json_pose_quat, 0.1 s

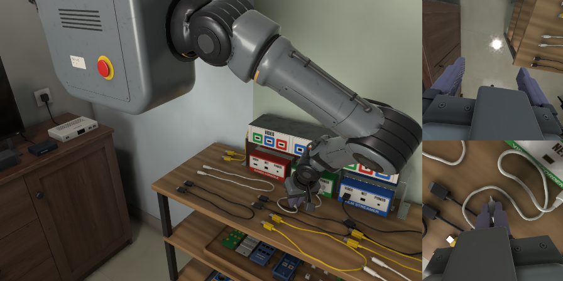R 362 -278 17, 27 30 -91, 73 -68 0, 10. L 360 370 359, 0 0 -100, 0 -100 0, 94. Base. Camera -471 -613 704, 69 55 -46, 60 -80 -5
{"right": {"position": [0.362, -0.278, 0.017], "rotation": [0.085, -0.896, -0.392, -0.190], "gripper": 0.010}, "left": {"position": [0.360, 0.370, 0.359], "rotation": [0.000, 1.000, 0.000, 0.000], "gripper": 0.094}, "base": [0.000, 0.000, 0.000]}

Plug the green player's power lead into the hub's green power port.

{"right": {"position": [0.362, -0.278, 0.024], "gripper": 0.000}}
